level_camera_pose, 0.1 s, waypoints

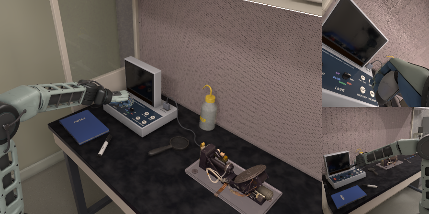R -137 710 1061, 38 90 20, 81 -43 40, 0, tips 18 37 67, 14 41 105, 5 36 63, -8 34 55, -18 32 50. Camera 837, 0 56 83, 100 -1 0
R466677515538590520581457540000t500500500i500500500m500500500r500500500l500500500

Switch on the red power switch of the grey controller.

R449677538531590531565456562000m500500501
